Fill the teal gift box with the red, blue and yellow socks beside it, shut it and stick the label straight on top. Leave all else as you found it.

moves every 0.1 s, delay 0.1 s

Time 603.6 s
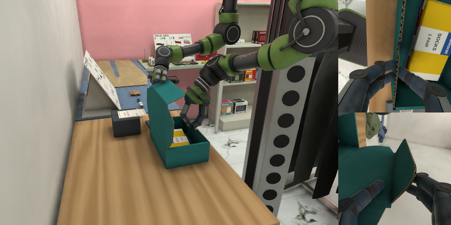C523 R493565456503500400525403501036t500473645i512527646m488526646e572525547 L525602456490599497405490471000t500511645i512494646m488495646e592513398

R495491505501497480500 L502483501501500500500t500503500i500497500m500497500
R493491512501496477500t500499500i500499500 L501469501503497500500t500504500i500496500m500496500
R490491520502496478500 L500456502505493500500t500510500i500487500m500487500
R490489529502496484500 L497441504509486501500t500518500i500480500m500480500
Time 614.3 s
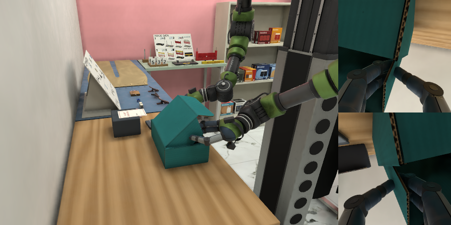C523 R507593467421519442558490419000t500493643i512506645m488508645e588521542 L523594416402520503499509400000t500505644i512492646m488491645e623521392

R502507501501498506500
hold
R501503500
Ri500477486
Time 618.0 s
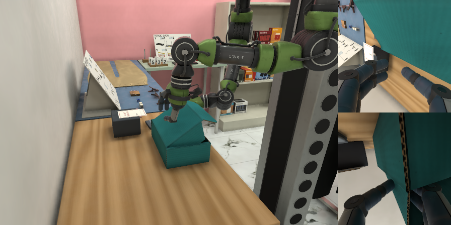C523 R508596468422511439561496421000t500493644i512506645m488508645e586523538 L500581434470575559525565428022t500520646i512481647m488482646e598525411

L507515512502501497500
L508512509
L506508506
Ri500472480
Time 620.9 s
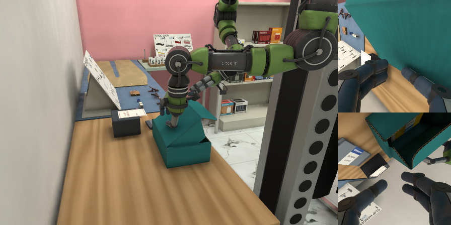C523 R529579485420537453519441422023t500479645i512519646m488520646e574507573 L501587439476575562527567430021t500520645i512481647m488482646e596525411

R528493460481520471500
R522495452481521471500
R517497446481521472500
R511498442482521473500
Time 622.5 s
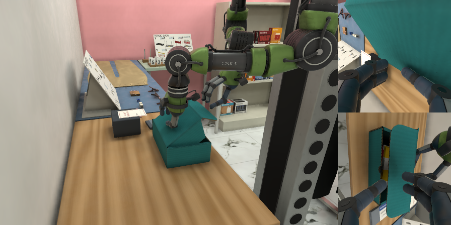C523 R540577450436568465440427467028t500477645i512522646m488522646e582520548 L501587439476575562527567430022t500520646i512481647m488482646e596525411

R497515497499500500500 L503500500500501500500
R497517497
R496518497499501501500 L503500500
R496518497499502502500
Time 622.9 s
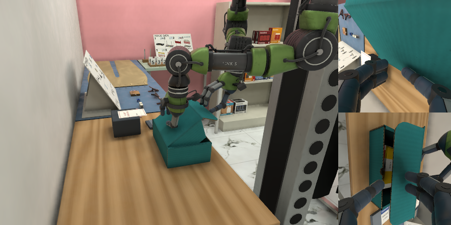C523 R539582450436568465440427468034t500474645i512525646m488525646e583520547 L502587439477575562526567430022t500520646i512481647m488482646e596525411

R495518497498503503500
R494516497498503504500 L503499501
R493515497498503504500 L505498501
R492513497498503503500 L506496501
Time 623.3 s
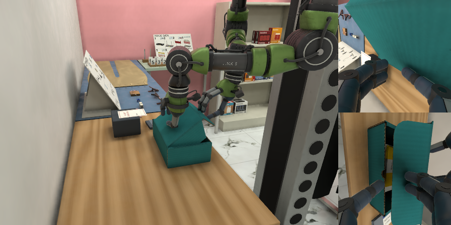C523 R537587449432565466442424471034t500474645i512525646m488524646e582521546 L502587439477575562526567430022t500520646i512481647m488482646e596525411

R492512496498503503500m500501501 L507496502
R491511496498503503500 L508495502
R491511496499503503500 L509494503
R491510497499503503500m500502501 L510494503t500501500
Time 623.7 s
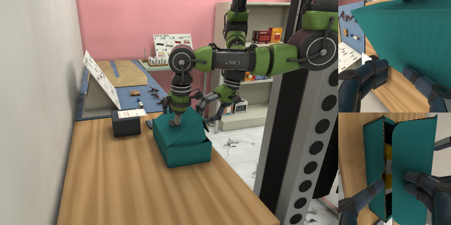C523 R534591447429562467444421475033t500474645i512525646m488524646e582521543 L504586439477575562526567430023t500521646i512481647m488482646e598525411

R492510497499503503500 L511496503
R494510497499502503500m500503501 L511497503
R496510497499502502500m500504501 L510499503
R499511498499501502500m500505502 L509501503
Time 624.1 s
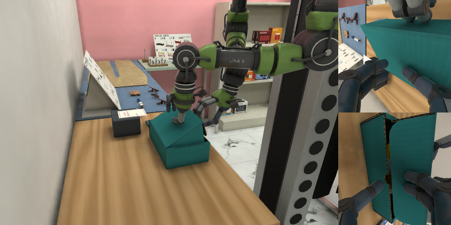C523 R532594447425559469446419477033t500474645i512525646m488523646e581522541 L507584440477575562526567430022t500520645i512481647m488482646e601525411

R501512499499501501500 L508503502
R502513500m500506502 L507505502
R502513500i500500501m500506502 L507506502
R502511500 L506506501
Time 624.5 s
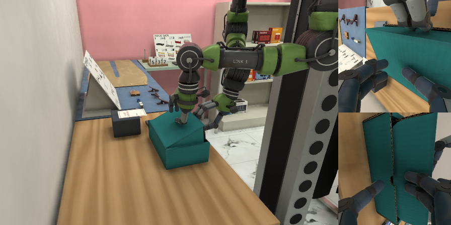C523 R532598447424557469447418479033t500474645i512525646m488524646e581523540 L509585441477575562526567430022t500520645i512481647m488482646e603525410

R502509500 L505505501
Rm500506501
Lt500502501
hold
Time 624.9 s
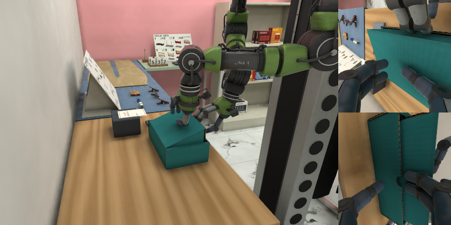C523 R533601447424557469447418479034t500474645i512525647m488525647e580523539 L511587441477575562526567430022t500520645i512481647m488482646e604525410

hold
R504499501t500496500i500504500m500509501 Lt500507501i500496500m500495501
R509498503m500510501 Lt500513500i500491500m500490500
R517496509m500511501 L501502501t500515500m500491500
R523494517 L502504500t500515501
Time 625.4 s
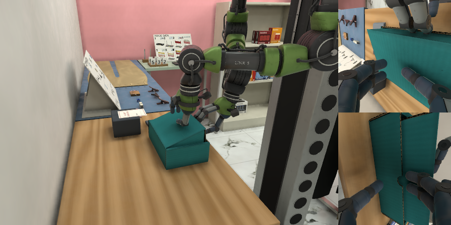C523 R534601447424557469447418479040t500471645i512528647m488529647e580523539 L511587441477575563526567430027t500521645i512477647m488477647e604525410

R521492530500500501500m500498499 L503508501t500512501
R512492542500501502500m500495499 L504511501
R494492552500502503500m500494499 L505513501t500508501
R476493557501503503500 L505515501t500506501
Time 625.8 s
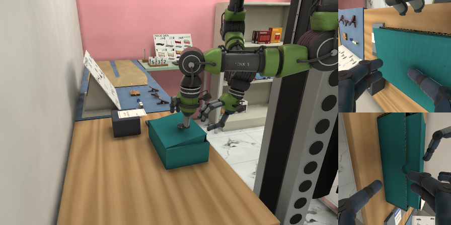C523 R540599455424557469447418479044t500470645i512529647m488533647e578520548 L511589441477574563526567430042t500531645i512472647m488472646e605525410

R463493556500503504500 L504515501
R456494551500503505500 L503514500t500503501
R453495543499503507500 L503512500t500502501
R451496536499503507500 Lt500503501
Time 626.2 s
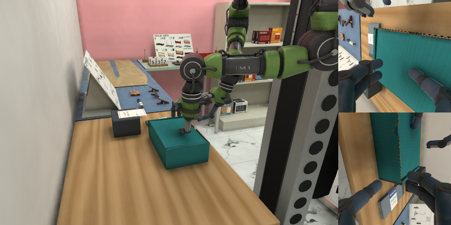C523 R530597472421554471449416480042t500470645i512529647m488529646e590515558 L512593441477575562526567430043t500532645i512472647m488472646e605525410

R445496528498503508500 L502502502
R439496522497503509500 L501494501t500507502
R432495516496503509500 L499483494
R430494512495503509500 L496475483501499500500t500507502
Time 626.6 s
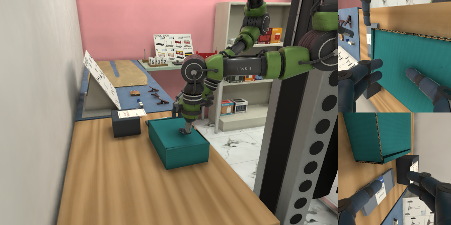C523 R513596482416548473455412483042t500470645i512529647m488529646e608515548 L513593441477575562526566430039t500528645i512472647m488472646e605525410

R439494509496502508500 L491471464502498501500t500501500
R454495506497502506500 L489473447503498501500t500496499
R472497503 L487478434503497501500t500495499
L488482431503497501500
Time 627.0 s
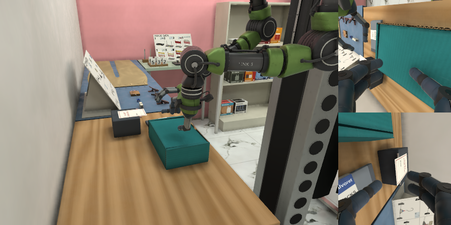C523 R493594486412539473463408489042t500470645i512529647m488529646e607519532 L510585432476574563527568431044t500533646i512472647m488472646e605525411

R495499501500500501500 L491487441502497501500
L494491456502498501500
L497495474
L499497487500499501500
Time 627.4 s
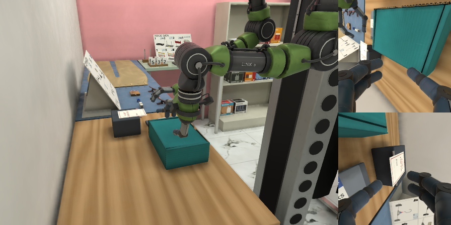C523 R490594486411537473464407489042t500470645i512529647m488529646e605520530 L507581413473571565528570435040t500530646i512472647m488472646e600525410

hold
hold
hold
R497504499t500504500i500495499m500496500
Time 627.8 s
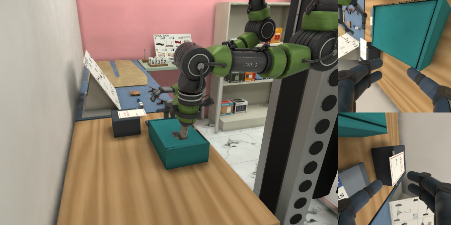C523 R490594486411537473464407489042t500470645i512529647m488529646e605520530 L506580410472571565528571435040t500529646i512472647m488472646e599525410

R491508497t500505500i500494499m500495500
R483514495
R477517494500501500500t500505500i500495500m500495500
R475515493t500504500m500495500
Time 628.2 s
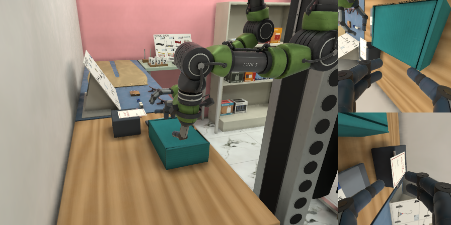C523 R487596485411537473464407489033t500474645i512524646m488525646e602521529 L506580410472571565528571435040t500529646i512472647m488472646e599525410

R475511493t500504500i500496500m500495500
R478506494t500504500i500496500m500495500
R483503495t500504500i500496500m500495500
R490500497t500504500i500496500m500495500
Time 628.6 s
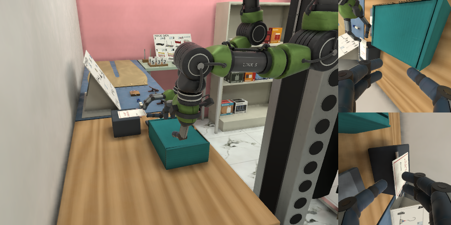C523 R479600483411537474464407489023t500479645i512520646m488519646e594523525 L506580410472571565528570435040t500529646i512472647m488472646e599525410

Rt500504500i500496500m500495500
Rt500504500i500496500m500495500
Rt500504500i500496500m500495500
Rt500504500i500496500m500495500
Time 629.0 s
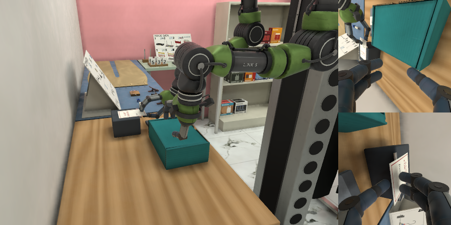C523 R476600483411537474464407489013t500484645i512515646m488514646e591524524 L506580410472571565528571435040t500529646i512472647m488472646e599525410

Rt500504500i500496500m500495500
Rt500504500i500496500m500495500
R502499500t500504500i500496500m500495500
R507498502t500504500i500496500m500499500
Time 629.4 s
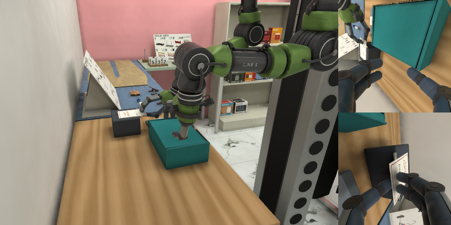C523 R476600483411537474464407489003t500489645i512511646m488508647e591524524 L506580410472571565528571435040t500529646i512472647m488472646e599525410

R514496504t500505500i500495500
R521489507t500501500i500499500m500497499
R527480508t500506497i500496498m500492497
R527465508t500513493i500490495m500487495
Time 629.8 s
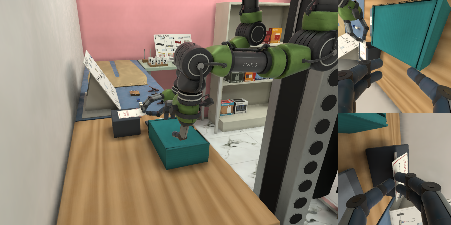C523 R479599483411538474464407489000t500492646i512508647m488508647e594523525 L506580410472571565528571435040t500529646i512472647m488472646e599525410

R525456507t500515492i500488495m500487494
R518453505
R511459503i500492496
R505472502
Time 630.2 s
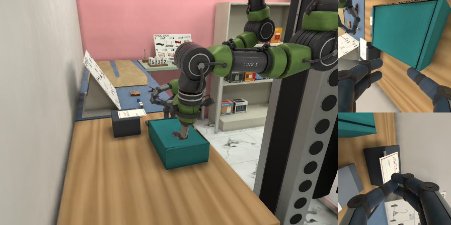C523 R487587486411538474464407489000t500497643i512503645m488502645e605520530 L506580410472571565528571435040t500529646i512472647m488472646e599525410

hold
Rt500508496i500494497m500492496
Rt500502499i500499500m500497499
Rt500498501i500503501m500500501
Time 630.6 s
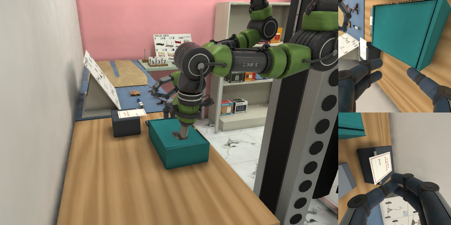C523 R488580486411538474464407489000t500497643i512503645m488502645e608519531 L506580410472571565528571435040t500529646i512472647m488472646e599525410

hold
R500504500t500498501i500503501m500501500
R499513500t500492501i500507501m500508500
R497525499t500486501i500513501m500515500
R494538499t500486501i500513501m500516501
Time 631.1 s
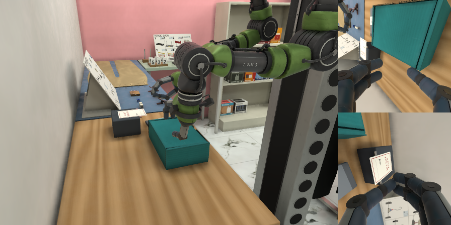C523 R488582486411537474464407489000t500492645i512507646m488505646e607519531 L506580410472571565528571435040t500529646i512472647m488472646e599525410

R490543497i500509500m500510500
R485542496t500496500m500505500
R481533494
R478522493
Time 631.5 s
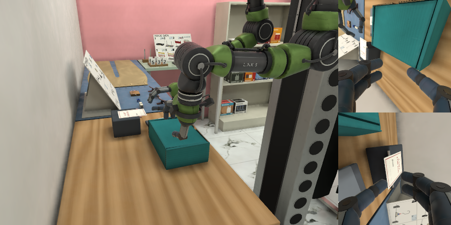C523 R485594485411537474464407489023t500479646i512519647m488519647e601521528 L506580410472571565528570435040t500529646i512472647m488472646e599525410

R479512493
R482506494
R488502496
hold
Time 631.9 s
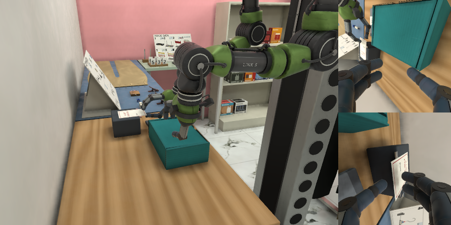C523 R478600483411537474464407489024t500479645i512520646m488520647e593523525 L506580410472571565528570435040t500529646i512472647m488472646e599525410

R498500500
hold
hold
hold
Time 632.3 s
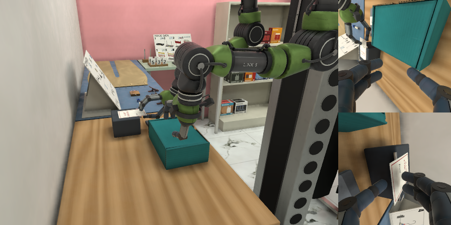C523 R476600483411537474464407489024t500479645i512520646m488520647e591524524 L506580410472571565528571435040t500529646i512472647m488472646e599525410

Rt500505500i500495500m500495500
hold
Rt500505500i500495500m500495500
R501499500t500505500i500495500m500495500
Rt500505500i500495500m500495500
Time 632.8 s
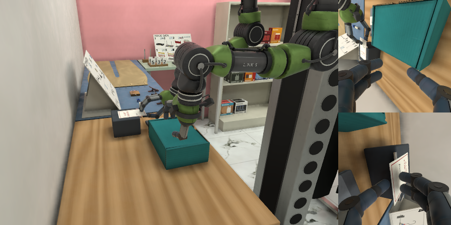C523 R476600483411537474464407489014t500484645i512515647m488515647e591524524 L506580410472571565528571435040t500529646i512472647m488472646e599525410

Rt500505500i500495500m500495500
Rt500505500i500495500m500495500
Rt500505500i500495500m500495500
Rt500505500i500495500m500495500
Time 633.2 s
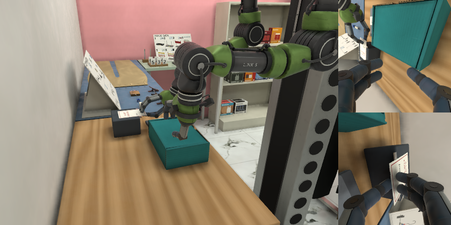C523 R476600483411537474464407489002t500490646i512509647m488509647e591524524 L506580410472571565528571435040t500529646i512472647m488472646e599525410

Rt500501499i500499499m500499499
Rt500506496i500495497m500495497
Rt500512493i500491495m500490495
Rt500515493i500488495m500488495
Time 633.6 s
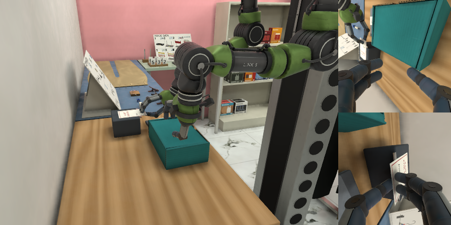C523 R476600483411537474464407489000t500492645i512508646m488508646e591524524 L506580410472571565528571435040t500529646i512472647m488472646e599525410

Rm500488495
hold
Rt500512494
Ri500488495
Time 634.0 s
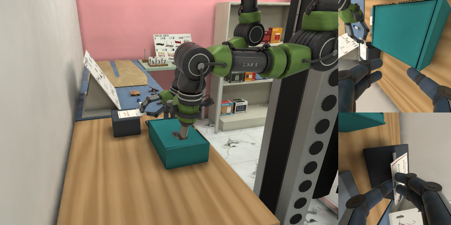C523 R476600483411537474464407489000t500494644i512508646m488508646e591524524 L506580410472571565528571435040t500529646i512472647m488472646e599525410

hold
hold
R504499501
R508498502
R514495505
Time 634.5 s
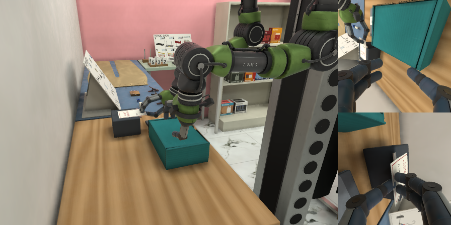C523 R476600483411537474465407490000t500494644i512507646m488508646e591524524 L506580410472571565528571435040t500529646i512472647m488472646e599525410

R522490507
R530481509
R529468508
R525458503
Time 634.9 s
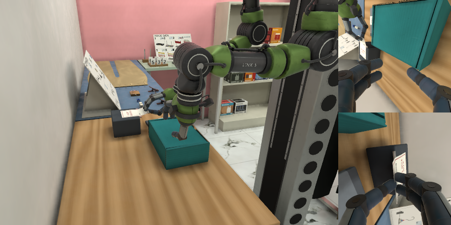C523 R481597484411538474464407489000t500495643i512507646m488507646e597523526 L506580410472571565528571435040t500529646i512472647m488472646e600525410

R521452496
R520453481499499500500
R522459467
R528470452500498499500
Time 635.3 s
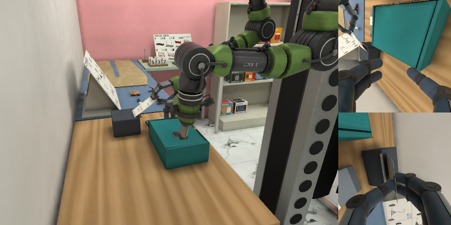C523 R489584483411538473464407489000t500495643i512507646m488507646e606519532 L506580410472571565528571435040t500529646i512472647m488472646e599525410

R533480442
R539489435500498499500
R542495433t500510495i500488494m500488494
R544498435500498499500
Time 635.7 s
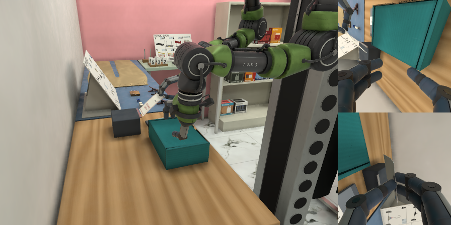C523 R498576467412539472463408489000t500495643i512507646m488507646e598520541 L506580410472571565528571435040t500529646i512472647m488472646e599525410

R544500440
R537499452
R528499465501499499500
R517499480
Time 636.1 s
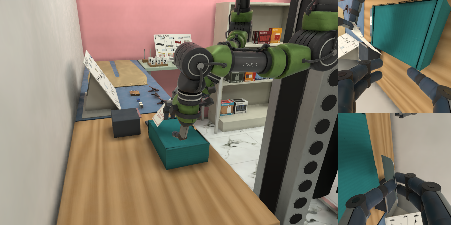C523 R511576447413539471462408488000t500495644i512507646m488507646e585522540 L506580410472571565528570435040t500529646i512472647m488472646e599525410

R509500490
R504500497
hold
hold
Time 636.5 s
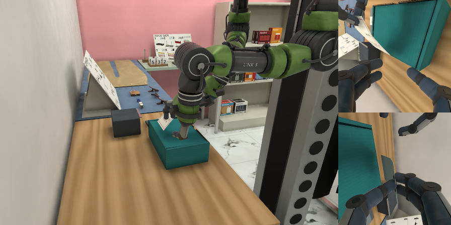C523 R515575442413540471462408487000t500495644i512507646m488507646e582523537 L506580409472571565528571435040t500529646i512472647m488472646e599525410

hold
R501506500t500509496
R500513500
R500522501
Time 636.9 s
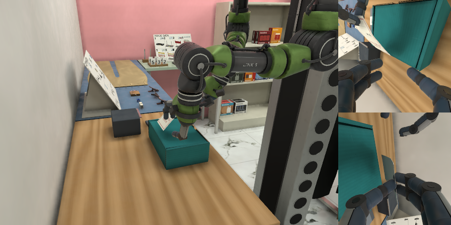C523 R515576442413541471462409487000t500494644i512507646m488507646e582523537 L506580410472571565528571435040t500529646i512472647m488472646e599525410

R502528501499499499500
R505528502
R509525503 L500500502
R511520504 L497502510
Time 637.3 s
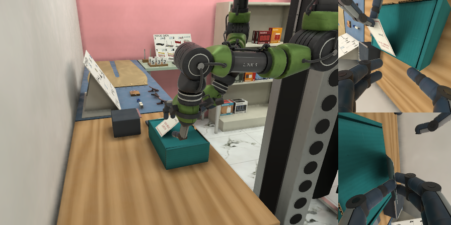C523 R516585442414541470461409487000t500494644i512507646m488507646e582523536 L506580409472571565528571435040t500529646i512472647m488472646e599525410

R511518505 L494505521
R510516504 L489509534
R509515504 L485511545
R508513503 L483513551500499500500
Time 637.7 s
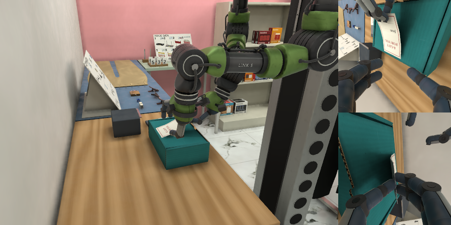C523 R519591443414541470461409487000t500494644i512507646m488507646e581523536 L503582416472571565528570435040t500529646i512472647m488472646e599525410

R506510502 L483514552
L485514548
R503502501 L487514540
L491515530
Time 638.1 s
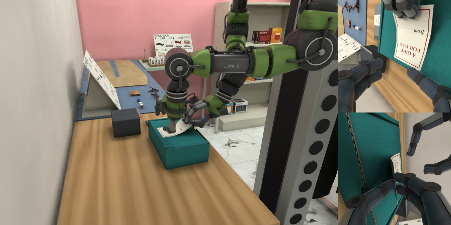C523 R520594444414541470461409487000t500494644i512507646m488507646e581523536 L498587432472571564529570435040t500529646i512472647m488472646e595525410

L494515521
L497515512
L499513506
L500510503
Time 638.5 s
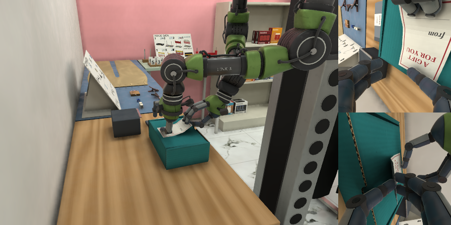C523 R520594444414541470461409487000t500494644i512507646m488507646e581523536 L496592439472571564529570435040t500529646i512472647m488472646e592525411

hold
L504504502
L507503503t500505501
L512502505
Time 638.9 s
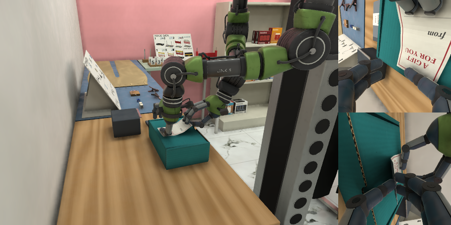C523 R521594444414541470461409487000t500494644i512506646m488507646e581523536 L496593439471571564529570435036t500525644i512472647m488472646e591524411

L517502506t500507502
L521502507t500508502
L523502507t500509502
L523503507t500510502
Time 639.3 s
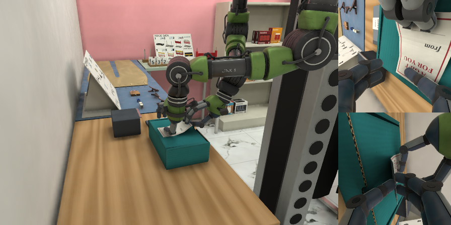C523 R521594444414541470461409487000t500494644i512506646m488507646e581523536 L500593441471571564528570435036t500525645i512472647m488472646e595525411

L522503507t500510502
Rt500508497i500487494m500488494 L520503506t500511502
L517503505t500512502
L512503504
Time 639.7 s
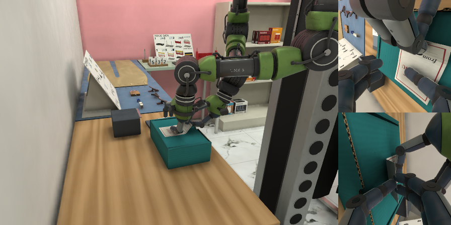C523 R521594444414541470461409487000t500494644i512506646m488507646e581523536 L505593443471571564528570435036t500525645i512472647m488472646e601525411

Lt500513502
Lt500513502
Lt500514502
hold
